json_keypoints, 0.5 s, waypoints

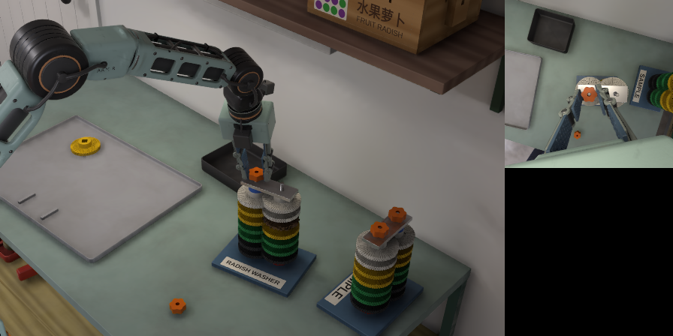R 674 -107 239, 26 10 -96, 52 -86 5, 33. Base. Camera -165 -939 1116, 57 57 -59, 71 -70 0
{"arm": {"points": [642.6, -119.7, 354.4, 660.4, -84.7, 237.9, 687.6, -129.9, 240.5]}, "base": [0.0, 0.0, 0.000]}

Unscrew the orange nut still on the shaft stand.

{"arm": {"points": [650.4, -133.1, 353.0, 649.6, -102.4, 234.3, 698.1, -115.6, 241.4]}, "base": [0.3, 0.1, 0.000]}
